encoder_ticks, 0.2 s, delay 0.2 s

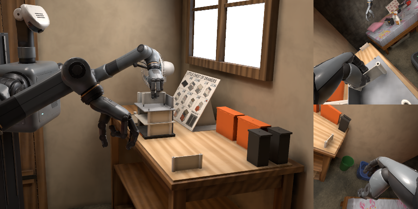R joints -6 73 27 130 71 -84 29, 479 -399 960, 0 0 -100, 100 0 0, 50, tips 17 14 124, 27 80 125, 6 80 125, -13 40 67. L joints 21 76 5 100 114 -89 -43, 515 363 950, 1 -9 -100, -37 92 -9, 0, tips 16 -40 123, 24 -53 124, 6 -54 123, -13 -42 57. Torso joints 514. Base. Camera 656 -1287 1262, -7 97 -21, 100 8 1
1979,2883,2352,3523,2852,1088,2383,50,17,14,124,27,80,125,6,80,125,-13,40,67,2292,2908,2108,3189,3344,1034,1557,0,16,-40,123,24,-53,124,6,-54,123,-13,-42,57,514,0,0,2048

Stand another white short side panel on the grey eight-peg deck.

1979,2883,2352,3524,2852,1088,2383,50,17,14,124,27,80,125,6,80,124,-13,40,67,2275,2902,2108,3195,3336,1044,1549,0,20,-61,113,23,-40,119,6,-44,118,-13,-41,57,514,0,0,2048
